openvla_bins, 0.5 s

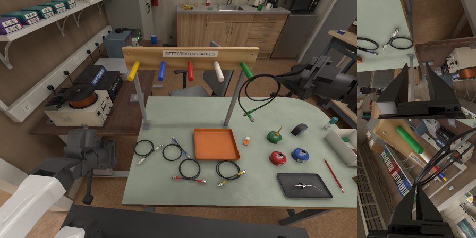R 299 -120 445, -67 -47 58, -54 84 6, 4. L -269 169 595, 3 2 100, -100 -3 3, 34. Head 5 46. Camera 1508, 0 -70 -72

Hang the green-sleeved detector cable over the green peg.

128 114 149 127 129 128 0 128 128 128 128 128 128 117 128 128
